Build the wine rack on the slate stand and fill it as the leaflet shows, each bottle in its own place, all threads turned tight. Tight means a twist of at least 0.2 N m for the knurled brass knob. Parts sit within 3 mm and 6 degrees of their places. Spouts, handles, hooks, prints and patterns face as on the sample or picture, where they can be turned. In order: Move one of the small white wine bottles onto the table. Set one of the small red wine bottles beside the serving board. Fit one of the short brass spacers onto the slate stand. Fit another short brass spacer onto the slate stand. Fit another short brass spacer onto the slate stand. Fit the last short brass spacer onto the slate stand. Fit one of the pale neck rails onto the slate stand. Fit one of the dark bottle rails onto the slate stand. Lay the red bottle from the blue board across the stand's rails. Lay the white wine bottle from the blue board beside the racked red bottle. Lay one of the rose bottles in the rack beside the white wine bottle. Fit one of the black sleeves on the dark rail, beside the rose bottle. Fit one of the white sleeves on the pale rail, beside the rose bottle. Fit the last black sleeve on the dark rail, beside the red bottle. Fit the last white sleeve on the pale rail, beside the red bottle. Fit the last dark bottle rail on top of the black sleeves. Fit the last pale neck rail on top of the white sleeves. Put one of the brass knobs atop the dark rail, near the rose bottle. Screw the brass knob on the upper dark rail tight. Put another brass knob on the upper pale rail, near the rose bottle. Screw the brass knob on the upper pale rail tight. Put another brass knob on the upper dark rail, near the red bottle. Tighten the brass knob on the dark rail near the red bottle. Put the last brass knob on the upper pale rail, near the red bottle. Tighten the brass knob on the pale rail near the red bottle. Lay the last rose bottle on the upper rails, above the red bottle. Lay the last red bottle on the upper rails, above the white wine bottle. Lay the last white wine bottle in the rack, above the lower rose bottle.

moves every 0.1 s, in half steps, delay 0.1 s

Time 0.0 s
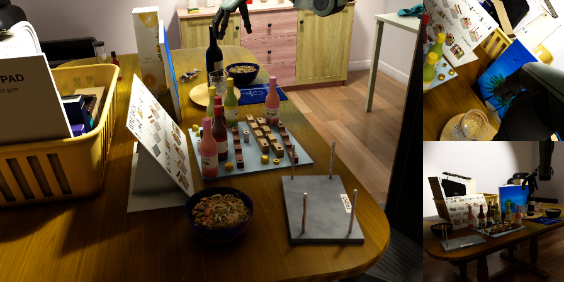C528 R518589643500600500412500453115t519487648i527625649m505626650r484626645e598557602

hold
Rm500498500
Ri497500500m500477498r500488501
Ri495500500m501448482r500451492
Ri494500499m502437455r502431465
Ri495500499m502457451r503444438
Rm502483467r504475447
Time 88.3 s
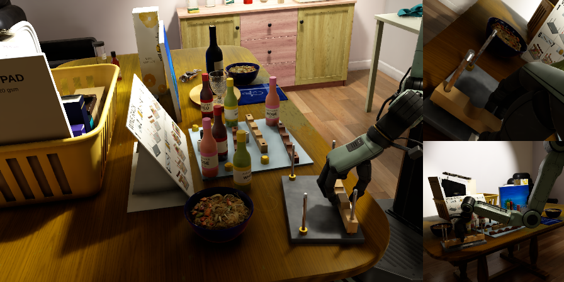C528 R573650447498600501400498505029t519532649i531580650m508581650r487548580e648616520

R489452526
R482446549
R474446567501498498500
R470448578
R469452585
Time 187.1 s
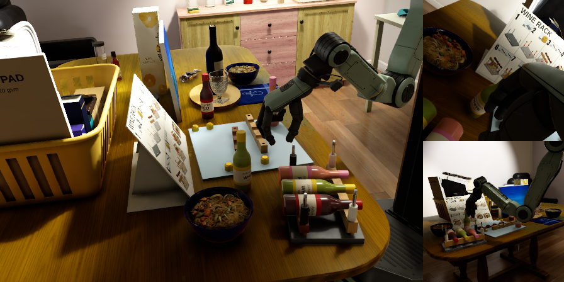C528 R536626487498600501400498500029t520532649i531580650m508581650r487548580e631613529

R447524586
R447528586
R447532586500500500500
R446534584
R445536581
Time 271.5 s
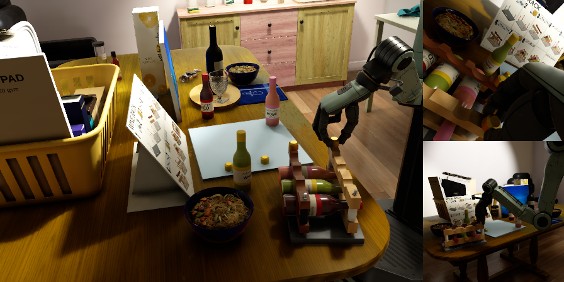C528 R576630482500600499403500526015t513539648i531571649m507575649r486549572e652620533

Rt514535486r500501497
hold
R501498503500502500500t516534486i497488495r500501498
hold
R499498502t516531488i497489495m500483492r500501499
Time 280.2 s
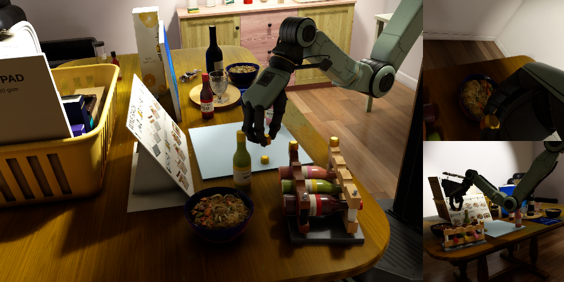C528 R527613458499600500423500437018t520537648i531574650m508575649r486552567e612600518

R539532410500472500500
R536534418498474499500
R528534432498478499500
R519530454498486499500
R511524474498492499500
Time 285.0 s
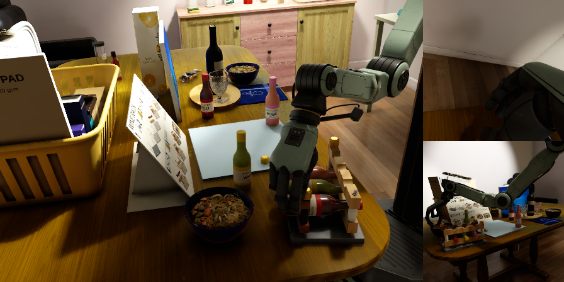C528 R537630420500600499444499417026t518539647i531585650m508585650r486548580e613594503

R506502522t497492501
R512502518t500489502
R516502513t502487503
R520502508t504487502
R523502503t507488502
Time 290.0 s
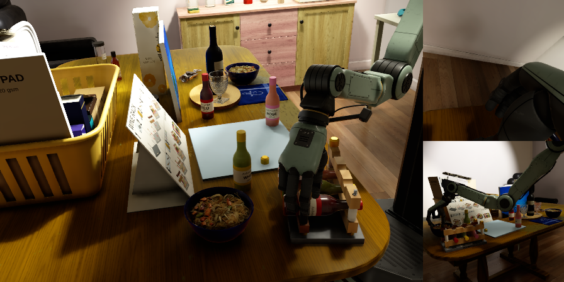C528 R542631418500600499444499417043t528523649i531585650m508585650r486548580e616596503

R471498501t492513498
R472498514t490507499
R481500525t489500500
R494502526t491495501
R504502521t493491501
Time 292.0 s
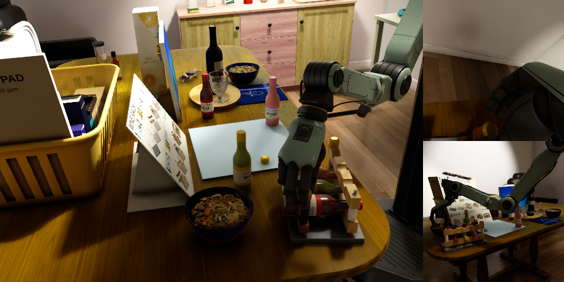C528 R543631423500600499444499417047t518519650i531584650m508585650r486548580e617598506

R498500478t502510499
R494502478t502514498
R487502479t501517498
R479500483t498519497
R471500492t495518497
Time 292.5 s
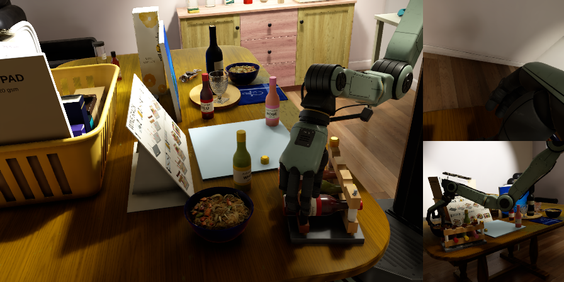C528 R543631419500600499444499417044t526522649i531584650m508585650r486548580e616596504

R470502505t492512497
R473500517t491505499
R486500522t494499500
R499500519t498495501
R503502519t501492502
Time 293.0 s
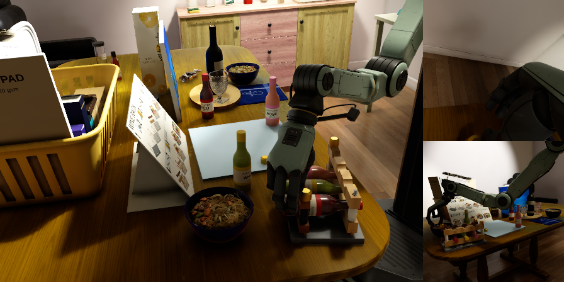C528 R536631421500600498444498417028t516538646i531584650m508585650r486548580e613595504

R488502519t502489502
R478502521t503487503
R499500528t503491502
R528500531t501498500
R550500516t500501500
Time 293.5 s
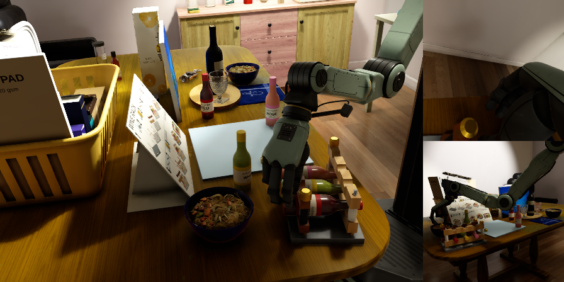C528 R537631428500600498444498417040t520526649i531584650m508585650r486548580e615598508

R553500498
R534502492
hold
hold
hold
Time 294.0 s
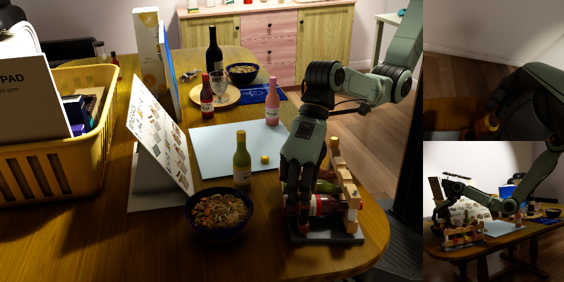C528 R544632428500600499444499417039t519527649i531584650m508585650r486548580e619601509

R500500500502490501500t500502500i500499500m500499500
R500500500503482499500t500506500i500495500m500495500
R498500499503488499500t500509500i500492500m500492500
Rt500510500i500490500m500490500
Rt500505500i500495500m500490500
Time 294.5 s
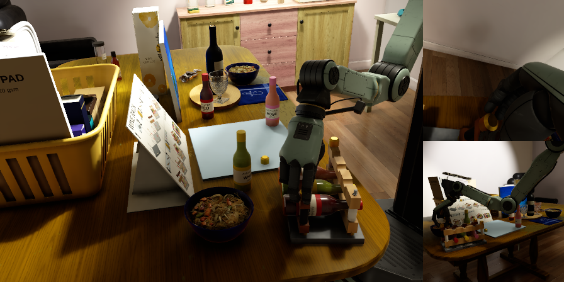C528 R544632428500600500451500413022t519535649i531577650m508577650r486548580e617600509

R502500501500502500500t500499500m500495500
Rt501507498i499496499m500498499
R500500500500502500500t502521494i498489497m500493496r500501497
Rt504533488i497484494m499487493r500500496
R500500500500508500500i498484494m499487494
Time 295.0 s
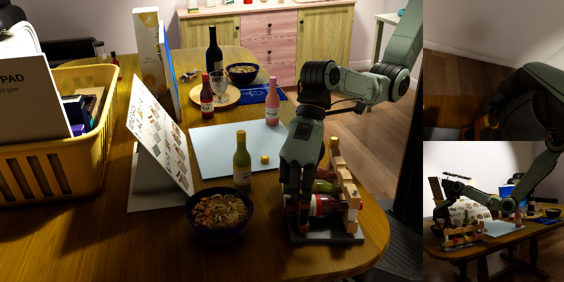C528 R544632428500600500450500413017t519538649i531575650m508573649r486549577e618600509

R500500500500530500500t504532487i498483494m499486494r500500497
R501498498500554500500t504532487r500500497
R501498498500566500500t505534486i496482494m499486494r500500497
R501498498500568500500t506535485m500485493r500501497
R501498498500568500500m500485493r500501497
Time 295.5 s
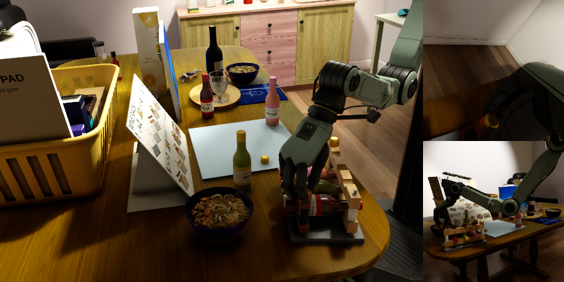C528 R544632428500600500419500441016t518538648i531574650m507572649r486548573e623602507

R500498496500568500500i497481493r500501497
R500498496502566501500
R500498496502566501500t506534486i496483493r500501498
R500498496500568500500t507533487i496484494m499486494r500501498
R499498497501568498500
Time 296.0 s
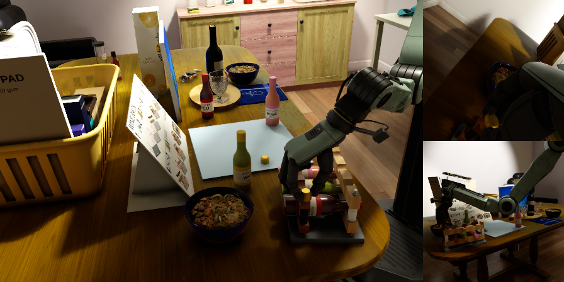C528 R544632428500600499400500508016t517538648i532573650m508573649r486550568e626597496

R499498497501568498500
R497498497500566500500t508532487m500487494r500501499
R499498497502562501500
R497498497501556498500
R496498498501548498500t509531488
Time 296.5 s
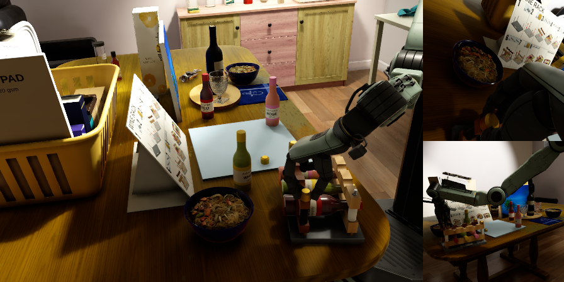C528 R544632427500600500422500563015t516539648i532573650m508573649r486552567e620581482

R496498498500538500500t510531488
R496498498498530499500t511531488
R496498498499528497500
R496498498501528498500
R498498499500522500500
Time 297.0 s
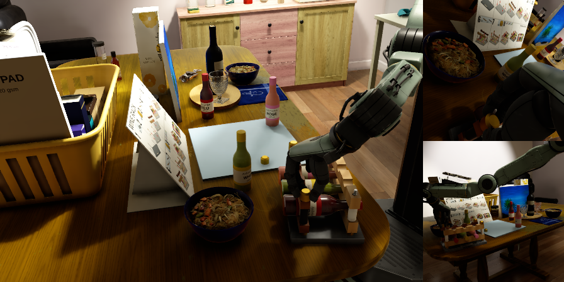C528 R544632427500600501445499583015t515539648i532573650m508573649r486552567e614564474

hold
Rt513531488m499485493
R497496501498502499500
hold
hold
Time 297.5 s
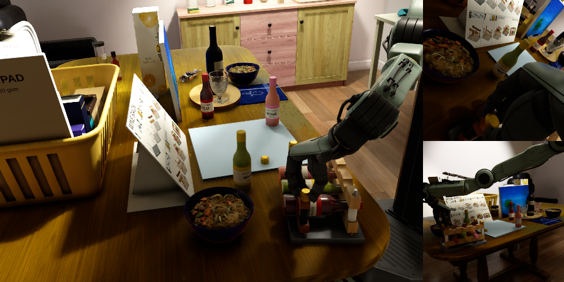C528 R544632427500600500448500586015t516539648i532573650m507573649r486552567e613562473

Rt507516495i498492497m500493497
Rt500499500i500499500m501500500
Ri500501500m500501500
R498498499
Rt501501500i500501500m500501500
Rt501500500i500501500
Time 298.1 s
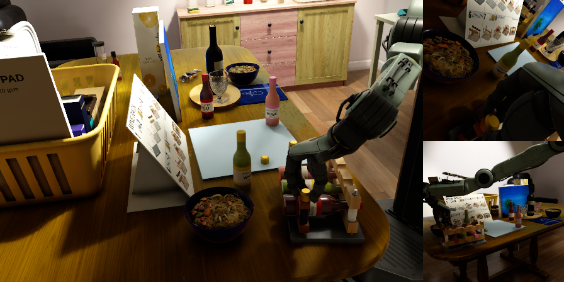C528 R544632427500600500449500586020t515536648i532574650m507575649r486552567e613561473

Rt501496500i500505500m500505500r500500501
Rt503492500i499509500m500509500r500498506
Rt504494500i499506500m501509500r500497508
Rt503498500m501503500r500497508
Ri499500500m500499500r500499506
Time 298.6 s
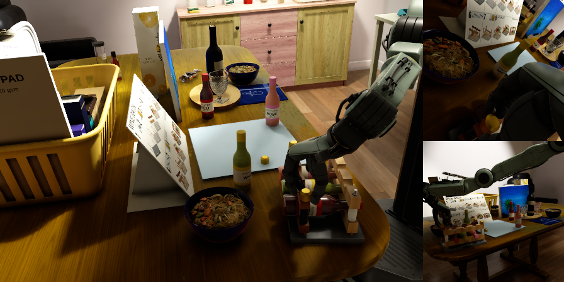C528 R544632427500600500449500586035t518529649i531582650m508584650r486549574e612561473

Rm500498500r500500504
R500500500500494500500
R500500500500482500500r500500501
R500500500500474500500r500500501
R500500500500474500500
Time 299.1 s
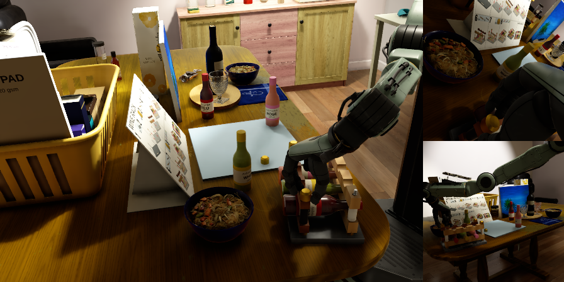C528 R544632427500600500439500579034t519530649i531582650m508583649r486548579e615570476

R502500501500474500500
R501502503500472500500
R499502502500466500500
R499500502500456500500
R502500501500448500500
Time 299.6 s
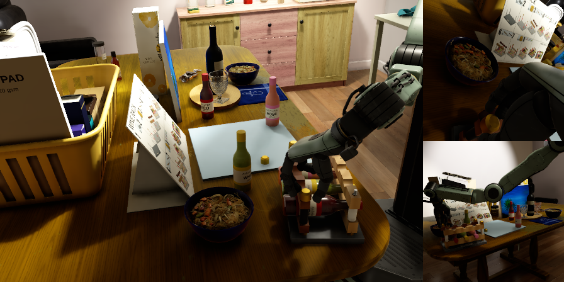C528 R544632427501600500417500555034t519530649i531582650m508583649r486548580e621584484

R502500501500438500500t500503500i500497500m500497500
R499500502499430502500t500507500i500493500m500493500
R499502502499426502500t500510500i500490500m500491500
R501502503500426500500t500502500i500499500m500499500
R499500502498438499500t501513496i499496498m500496498r500500498
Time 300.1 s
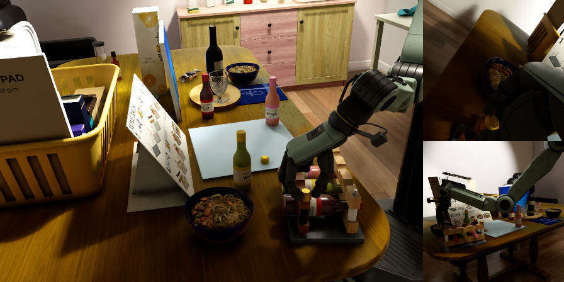C528 R544632427500600501400500492021t520535649i531576650m508576650r486548580e626599498

R499500502498468499500t502526491i498489496m499490495r500500496
Rt503533486i498484494m499486493
R498498499500504500500t502531487r500500496
R498498499500514500500t502532487i497482494m500486494r500500497
R496498498498534499500r500500497
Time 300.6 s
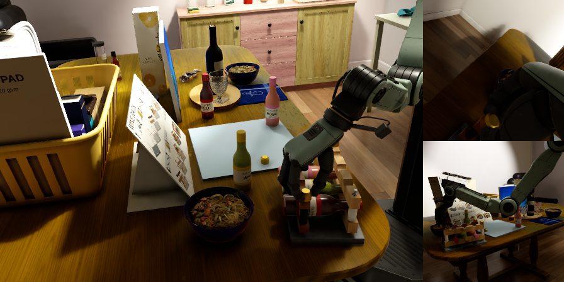C528 R545632428500600501402500482017t520539648i531575649m508574648r486548574e626600501

R496498498498550499500i497483494r500501497
R498498499500556500500r500501497
R498498499502556501500
R497498501502556501500t510532487m499484494r500501497
R498498504500556500500
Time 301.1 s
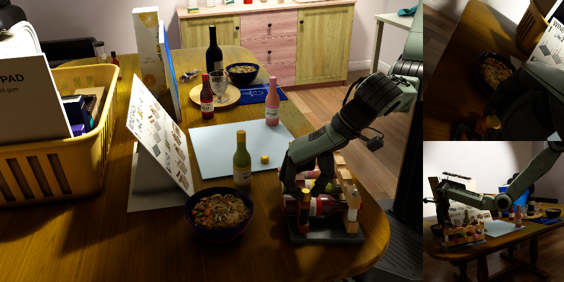C528 R544632427500600500405500531016t512539647i531572649m508576649r486550570e624592490

R498498504500556500500
R498498504501548498500t514532487i497486495m499483492r500502499
R498498504501526498500
Rt516532487
R500498504500504500500
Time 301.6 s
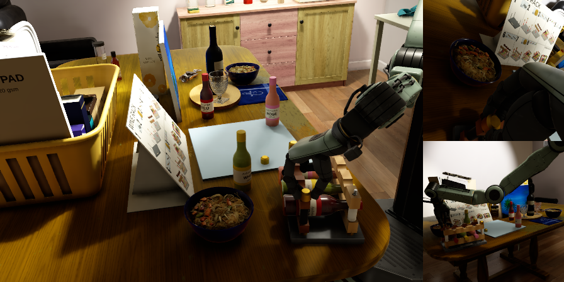C528 R544632427500600500419500559015t511539647i531572649m508575649r486552567e620583483

Rt518533487
hold
R499498502500500500500
Rt519533487
hold
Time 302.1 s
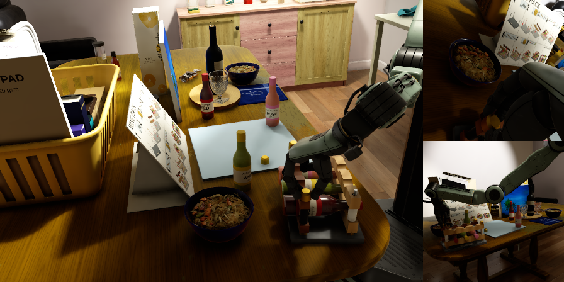C528 R544632427500600500419500559016t513539647i531572649m508575649r486552567e620583483

hold
Rt511525491i498490496m499487494
Rt501508498i499497499m500496499
Rt497500499i500501500m500501500
hold
R502500501t499501500i500501500m500501500
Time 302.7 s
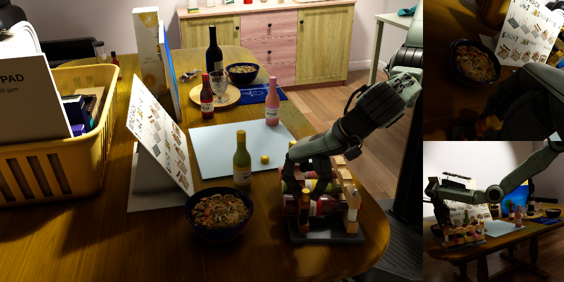C528 R544632427499600500420500560021t515536648i531573649m508577650r486552567e620582483

R502500501t499501500i500501500
Rt499498500i500504500m500503500
Rt501493500i500509501m500507500r500498504
Rt503493500i500509501r500499506
Rt504496500i500504500m500503500r500499506
Rm500499500r500499506
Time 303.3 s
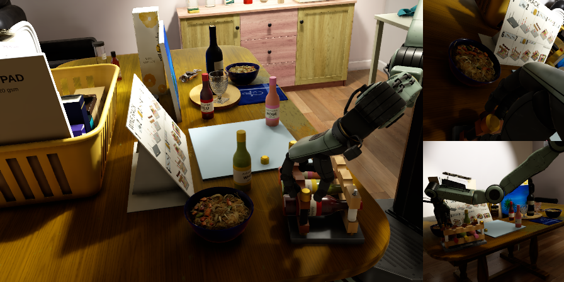C528 R544632427500600500420500560036t517529648i531583650m509584650r486551573e620582483

Rt502501500r500498505
Rr500498504
Rr500499503
hold
R500496500
R499478502
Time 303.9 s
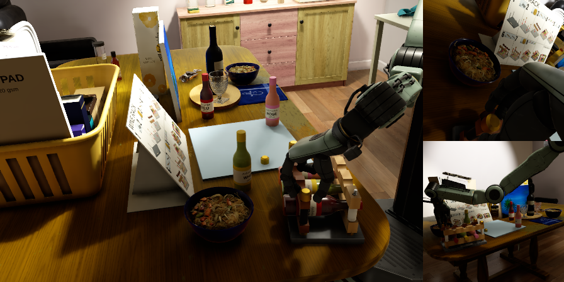C528 R544632427500600500420500560033t519530648i531582649m508583650r486548580e620582483

R498464510t501499500i500501500m500501500
R494466534500494500500
R490476561501488498500
R486482581500484500500
R484488591500480500500
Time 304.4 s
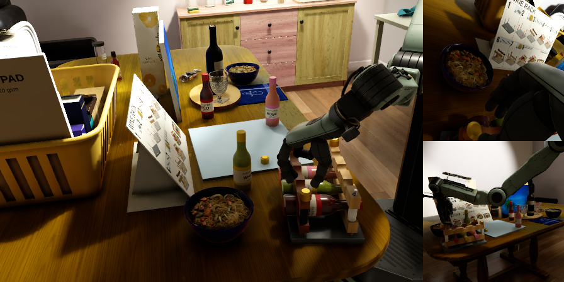C528 R543624436500600500416500555035t520529648i531583649m509583650r486548580e621591492

R483490597500478500500
R482490601502478501500
R480494604502480501500
R480498604500478500500
R483502603500478500500
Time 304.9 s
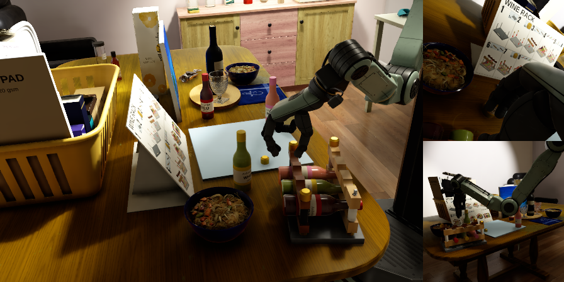C528 R538622464500600499407500536035t520529648i531583649m509584650r486548580e624605512

R483508603502478501500
R484518602502478501500
R487528599500478500500
R489540595500478500500
R490552591502478501500
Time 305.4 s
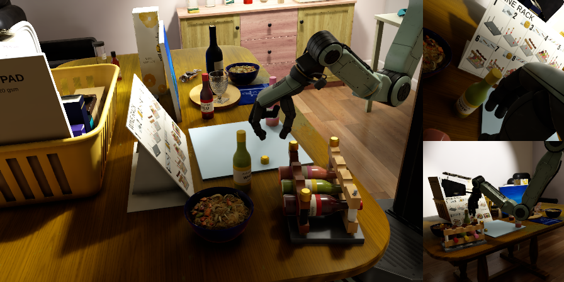C528 R533627493500600499401500514035t520529648i531583649m509584650r486548580e630613531

R494558586502478501500
R497564581500478500500
R498566573500480500500
R499566560502484501500
R498556540502490501500
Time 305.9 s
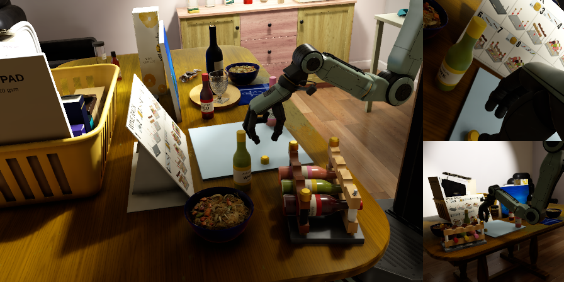C528 R532644515500600500400500493035t520529648i531583649m509584650r486548580e640618543

R500542522500496500500
R500524506
hold
R500500500
hold
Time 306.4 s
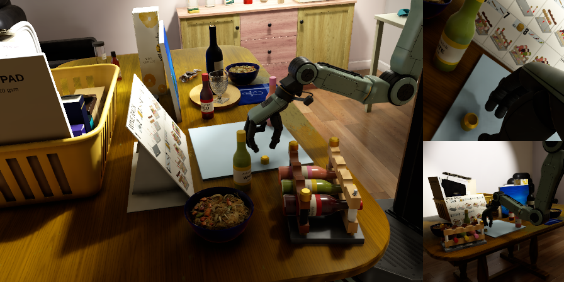C528 R532652519500600500400500490035t520529648i531583649m509584650r486548580e642619544

hold
R502502490
R504508476
R503518473
R501528477
R502530486
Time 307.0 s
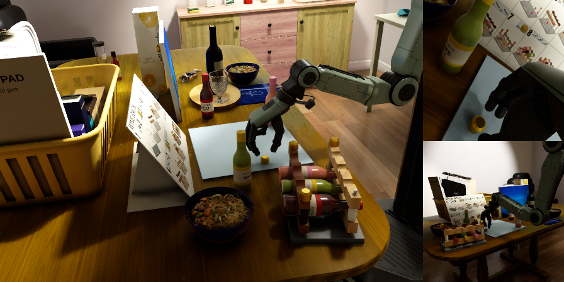C528 R532655515500600500400500490035t520529648i531583649m509584650r486548580e642619543

R500526494
R500518500
hold
hold
Ri500501500
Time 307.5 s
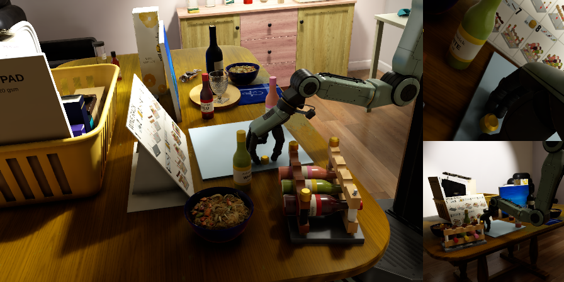C528 R532659513500600500400500490035t520529648i531583649m509584650r486548580e643619543

Rt500503500i500497500m500496500
Rm500495500
Rt500503500i500497500m500495500
Rt500503500i500497500m500495500
Ri500497500m500495500
Rt499503500i500497500m500495500
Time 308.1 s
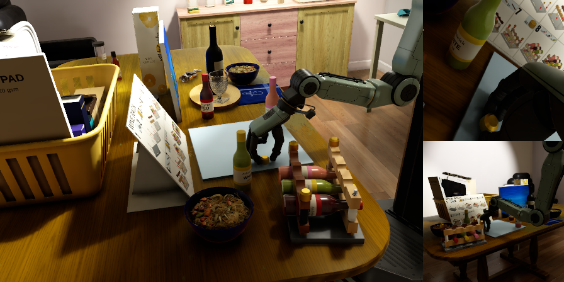C528 R532659513500600500400500490025t520533648i531578649m509576650r486548580e643619543

Ri500496501m500495500
Rt500498501m499500500
Ri500495500
Rt500499500i500493499
Ri500493500
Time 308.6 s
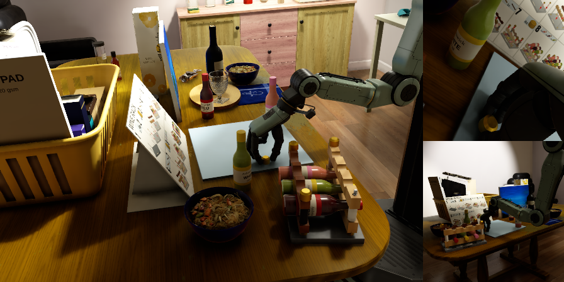C528 R532659513500600500400500490023t519532649i531572650m508574650r486548580e643619543

Rt500506499i499499499m500498499r500500499
Rt501511498i499499499m500496499r500500497
Rt502513497i499498498m500495498r500500496
Rt501510498i499495498r500500496
Ri499494498r500500497
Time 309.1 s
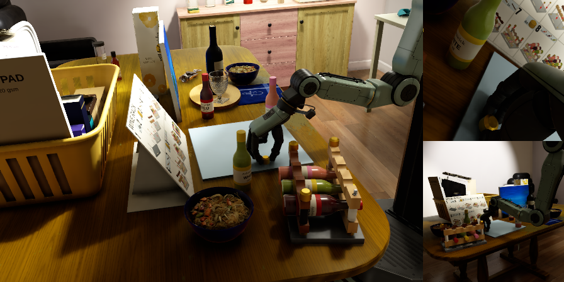C528 R532660513500600500400500490019t519535648i531573650m508573649r486548576e643619543

Rr500500497
Rr500501497
hold
R500486496500498500500r500501497
R499468491500494500500
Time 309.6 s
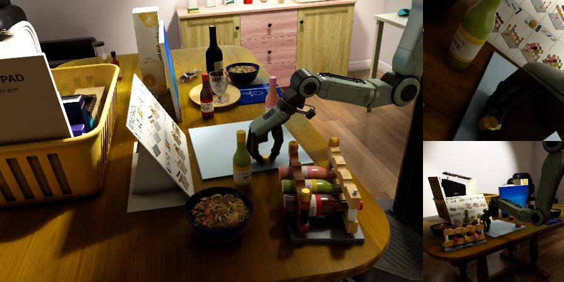C528 R532659513500600500401500490019t519535649i531573650m508572649r486549571e643619543

R501446477500486500500r500501497
R502430460500476500500
R502424449500468500500t502511497i499493498m500496498r500501498
R505424441501464498500t502512497m500495498r500501499
R506428438501462498500t502513497i498492498r500501499
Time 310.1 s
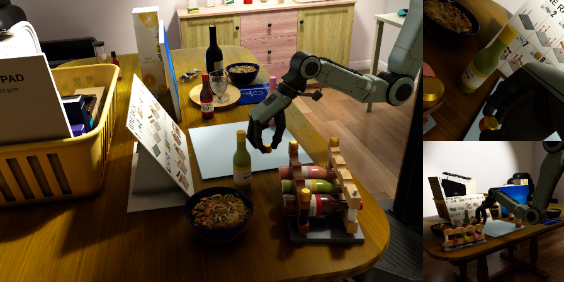C528 R533640502500600501406500466018t519535648i531573650m508572649r486551568e635617540

R505432435501460498500
R509440432501462498500
R515446428498462499500
R520454426498462499500
R525464424501462498500
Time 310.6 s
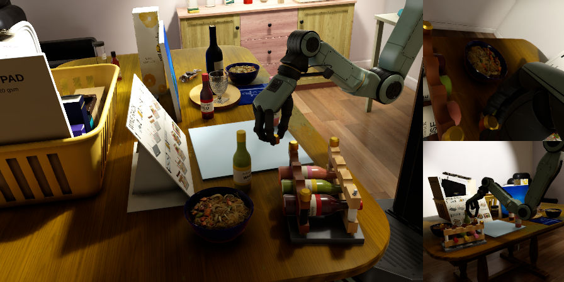C528 R537624482500600501425501434018t519535649i531573650m508572649r486552567e624611533

R531474420499462497500
R536482418498462499500
R539488417498462499500
R542492414498462499500
R545494413498462499500
